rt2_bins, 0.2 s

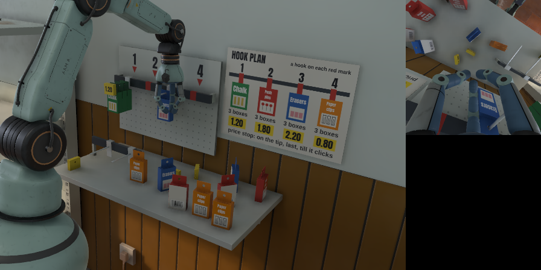R 467 -44 253, -4 -8 -100, 5 100 -8, 13, tips 0 -15 147, 13 7 147, -13 7 147. Base. Camera -575 -799 626, 81 48 -34, 53 -85 6

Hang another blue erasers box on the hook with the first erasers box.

0 117 113 102 138 145 102 231 128 128 128 128 128 128 128 128 128 128 128 128
